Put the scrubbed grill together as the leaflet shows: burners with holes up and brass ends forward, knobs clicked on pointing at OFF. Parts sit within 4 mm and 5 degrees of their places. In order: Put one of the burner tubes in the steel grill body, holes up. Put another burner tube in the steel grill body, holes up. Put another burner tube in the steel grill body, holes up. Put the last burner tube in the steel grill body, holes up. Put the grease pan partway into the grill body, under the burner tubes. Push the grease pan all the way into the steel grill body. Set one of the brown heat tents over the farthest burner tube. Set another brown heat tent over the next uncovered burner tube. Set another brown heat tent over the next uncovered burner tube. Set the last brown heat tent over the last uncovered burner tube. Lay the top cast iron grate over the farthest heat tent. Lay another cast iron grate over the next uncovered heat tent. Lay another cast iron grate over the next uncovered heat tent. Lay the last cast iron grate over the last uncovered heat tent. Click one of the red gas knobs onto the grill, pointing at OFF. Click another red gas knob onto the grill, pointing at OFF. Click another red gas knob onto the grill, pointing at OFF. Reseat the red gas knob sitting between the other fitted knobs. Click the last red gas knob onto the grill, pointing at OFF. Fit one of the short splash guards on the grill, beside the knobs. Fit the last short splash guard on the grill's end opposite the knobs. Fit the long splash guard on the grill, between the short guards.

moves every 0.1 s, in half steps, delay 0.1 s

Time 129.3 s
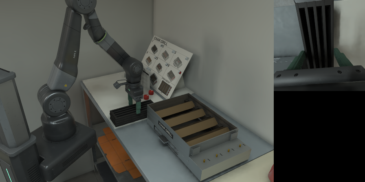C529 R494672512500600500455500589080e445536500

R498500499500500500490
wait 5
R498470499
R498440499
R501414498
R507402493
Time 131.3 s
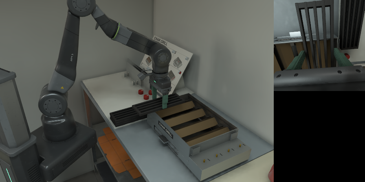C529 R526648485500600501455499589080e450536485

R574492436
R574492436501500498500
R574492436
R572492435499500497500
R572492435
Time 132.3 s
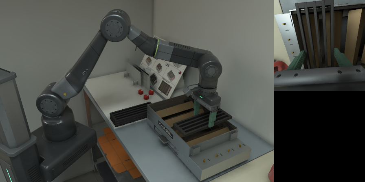C529 R567647450503600502455500589080e481556471

R509510489
R499500497500500500500
hold
hold
hold
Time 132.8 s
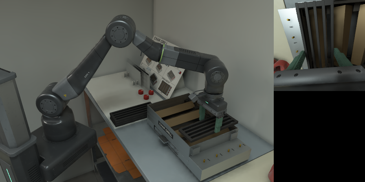C529 R570650447503600502455500589080e484559469

hold
R497492501
R496492500
R496492500
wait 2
R497508501
R497520501
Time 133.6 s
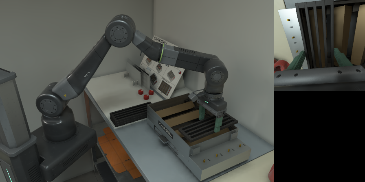C529 R570650447503600502455500589080e484559469

R496520500
R495510497
R493502496
R495500497499500502500
R497498498498500503500
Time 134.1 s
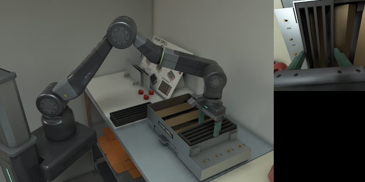C529 R570655446503600502455500589080e485560469

R498498499498500503500
R498498499499500502500
R498498499499500502500
hold
hold
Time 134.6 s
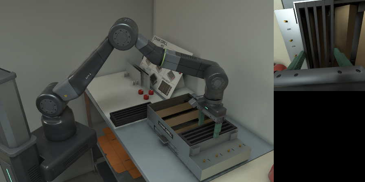C529 R570657446500600500455500589080e487562469

hold
R497498501500500500510
R497498501500500500507
hold
hold
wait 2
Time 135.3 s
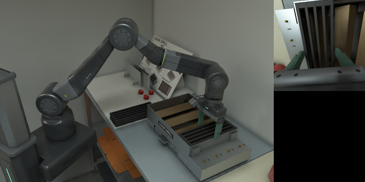C529 R570657446500600500455500589087e487562469

hold
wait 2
R490476505
R477454514500500500503
R445464534
R419488553
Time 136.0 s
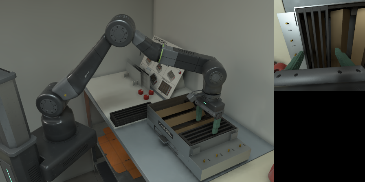C529 R567651448500600500455500589087e484559470

R403498564
R399502566
R396502567
R398502568
R399502566
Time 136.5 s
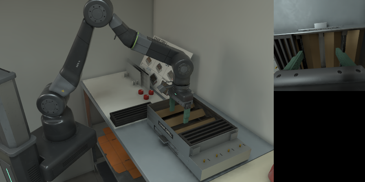C529 R540651466500600500455500589090e465543478

R399504566
R398504568
R398502568
R399502566
R399502566
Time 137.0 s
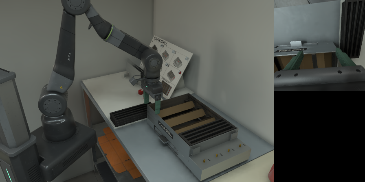C529 R512653485500600500455501589090e444533484

R399504566502502501500
R403504564
R414504557
R429508548
R452516534
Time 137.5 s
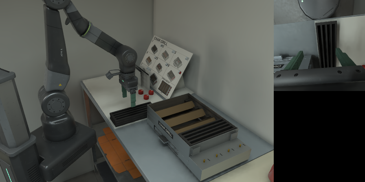C529 R486654501501600500456501590090e425529486

R470522521
R486516510
hold
hold
hold
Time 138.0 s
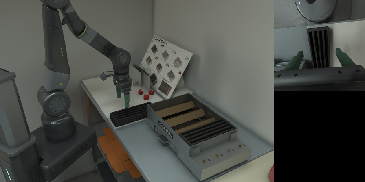C529 R480658505500600500456500590090e423528487

hold
hold
R502500501
hold
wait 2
R518522509
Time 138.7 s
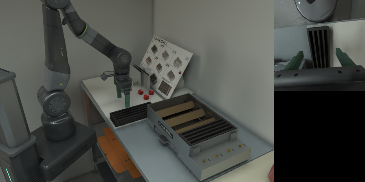C529 R481658505500600500456500590090e424528487

R538546519
R550558525500498500500
R550558525
R536552518
R518542509
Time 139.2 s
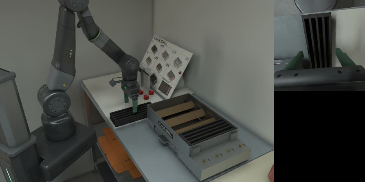C529 R491669510500600500455500589090e441534497

R505522503
R500506500
hold
R498498499500500500460
R498498499500500500460
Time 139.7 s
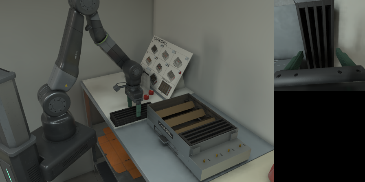C529 R493675511500600500455500589090e447537501

R498498499500500500460
hold
hold
R497500501500500500460
R497500501500500500490
R497500501500500500490
R497500501500500500490
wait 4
R497470501
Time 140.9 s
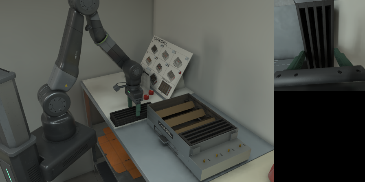C529 R493675511500600500455500589080e447537501

R498436499
R501408498
R505396496
R525402483
R550422466
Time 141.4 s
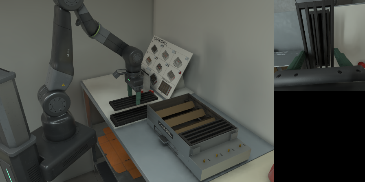C529 R494655511499600500455500589080e434531493

R572452451499500497500
R583476444500500496500
R587492442
R588498440
R586502439
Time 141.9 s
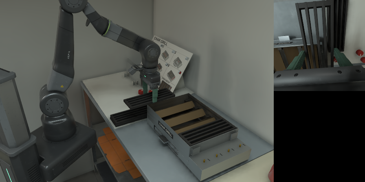C529 R516647496501600501455500589080e440532488

R585500440
R585500440499500497500
R585500440500500496500
R584500439
R585498440
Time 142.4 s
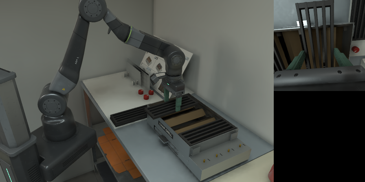C529 R540649480502600501454500589080e458540484

R580498444
R570500450501500498500
R555498459
R541496469500502496500
R520494484
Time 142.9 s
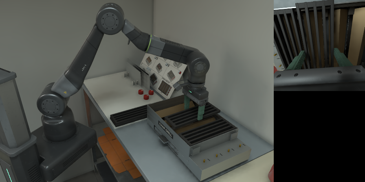C529 R559650466502600502455499589080e475550479

R503494495
hold
hold
R497494501
hold
R496492500
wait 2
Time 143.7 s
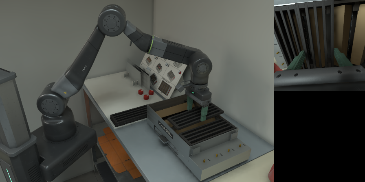C529 R561650465503600502455500589080e476551478

hold
R497508501
R496522500
R494520498
R495508497
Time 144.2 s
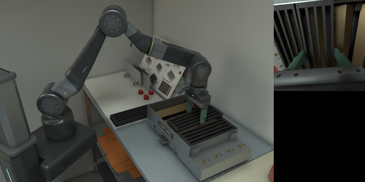C529 R561654465503600502455500589080e477552478

R493502496499500502500
R495498497497500501500
R497496498497500501500
R498496499497500501500
R498496499496500502500
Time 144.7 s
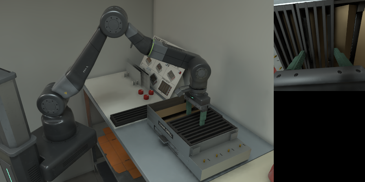C529 R561656464503600500455501589080e478553478

hold
R497496501497500501500
R498496499496500500500
hold
hold
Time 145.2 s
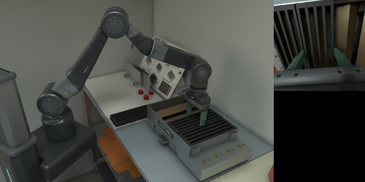C529 R561656464502600497455504589080e479554479

R496494500
hold
hold
hold
R497498501500500500510
R497498501500500500507
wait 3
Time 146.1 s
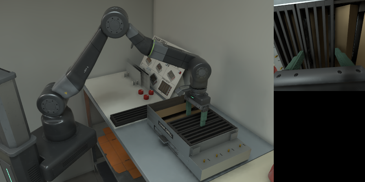C529 R561656464502600496455504589090e479554479

hold
hold
hold
R489476502
R476458511500500500503
R444466528
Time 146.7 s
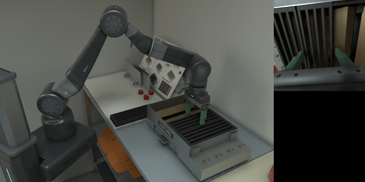C529 R559653465501600497455504589087e478553479

R414486542
R397496550502500501500
R393502553
R393504553502500501500
R393504553
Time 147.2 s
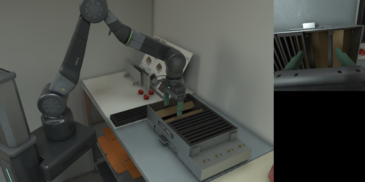C529 R535651477501600497455503589090e460540483

R392504554502500501500
R392504554503500502500
R391502552
R393504553
R396506552502500501500
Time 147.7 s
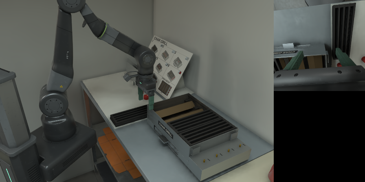C529 R505652492501600499455502589090e439532486

R400508550
R414516542
R431526534
R454532523503500502500
R477532514
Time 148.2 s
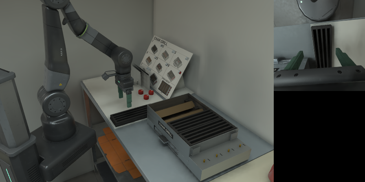C529 R482657504501600499455501589090e424528486

R491520506
hold
hold
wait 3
R500500500
R500502500
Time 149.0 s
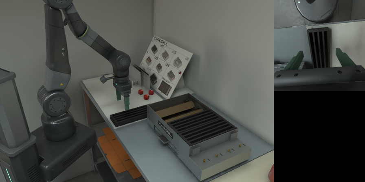C529 R480661505500600500455500589090e426529488

hold
R500500500
hold
hold
R520522510
R541544521
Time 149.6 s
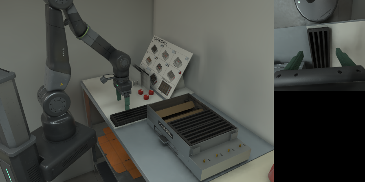C529 R481662505500600501455500589090e426529489

R554556527
R552558526
R538552519
R521542511
R508522503
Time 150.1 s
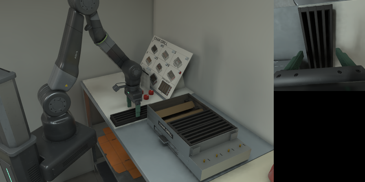C529 R493677511500600500455500589090e447537501

R500506500
hold
R498498499500500500460
R498498499500500500460
R498498499500500500460
hold
